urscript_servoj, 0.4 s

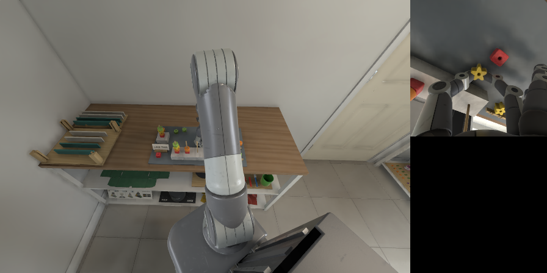R joints 21 32 -5 114 -5 40 57, 503 -214 34, 0 0 -100, -12 -99 0, 16, tips 0 -21 176, 30 118 163, 0 18 178, -30 119 162. Torso joints 702. Base. Head -33 49. Camera 5 114 788, 55 -36 -75, -55 -84 0
servoj([0.3697, 0.5622, -0.0957, 1.9865, -0.0872, 0.6951, 0.9871])
rq_move(228)
set_thumb([0.000, -0.021, 0.176])
set_index([0.030, 0.118, 0.163])
set_middle([0.000, 0.018, 0.178])
set_ring([-0.030, 0.119, 0.162])
set_torso([0.702])
set_base([0.000, 0.000, 0.0000])
set_head([-0.5783, 0.8539])

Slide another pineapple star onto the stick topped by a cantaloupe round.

servoj([0.3879, 0.4597, -0.0728, 1.9799, -0.1629, 0.8199, 0.9366])
rq_move(253)
set_thumb([0.000, -0.012, 0.173])
set_index([0.030, 0.108, 0.170])
set_middle([0.000, 0.005, 0.173])
set_ring([-0.030, 0.106, 0.170])
set_base([0.000, 0.000, -0.0004])
set_head([-0.5766, 0.8543])
